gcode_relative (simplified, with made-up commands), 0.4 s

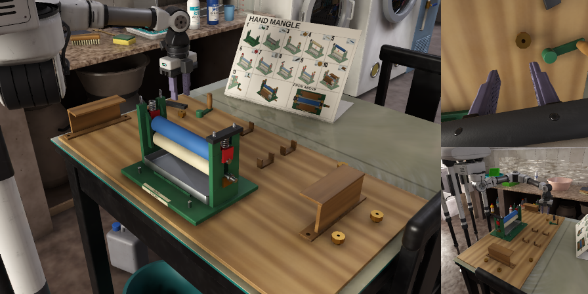R 754 259 104, 0 -1 -100, 100 9 0, 40. Base. Camera 5 -724 609, 59 64 -49, 73 -68 0

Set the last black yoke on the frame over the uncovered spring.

G91 G1 X41.9 Y82.9 Z-28.3 A0.1 B-0.3 C11.2 S40.2
